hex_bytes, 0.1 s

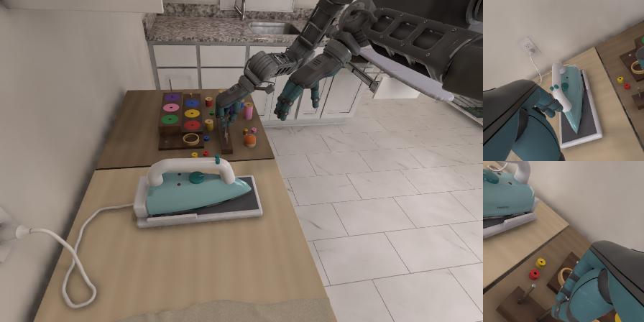R -27 475 707, -10 99 -3, -94 -10 -33, 0, tips 15 37 125, 16 53 126, 6 44 71, -10 41 62. L 166 313 554, 0 100 0, 91 0 41, 96, tips 15 12 123, 21 -106 124, 4 -106 125, -13 -107 122. Base. Camera 567, 4 68 73, 100 -6 0

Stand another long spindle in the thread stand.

7FC812782800800800FFF800800800800800800800800800800800800800800800800800800000800800800800800800800800800800800800800800800
